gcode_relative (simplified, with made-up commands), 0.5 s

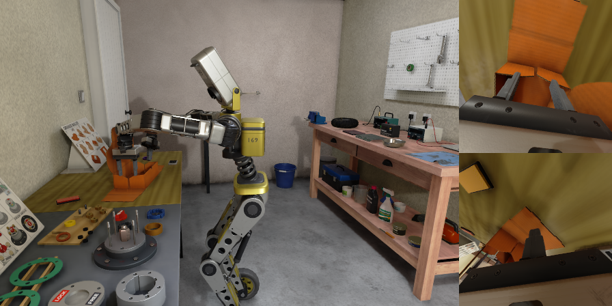R 539 -276 44, 0 54 -84, -50 -73 -47, 0. L 517 114 80, -1 0 -100, 100 1 -1, 61. Base. Camera -22 1437 514, 4 -97 -24, -100 -4 -1

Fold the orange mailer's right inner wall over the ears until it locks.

T1 G91 G1 X1.3 Y-24.2 Z-18.2 A2.0 B2.2 C-2.4 S1.4
T2 G91 G1 X0.0 Y0.0 Z0.0 A0.1 B-0.2 C-0.3 S62.9
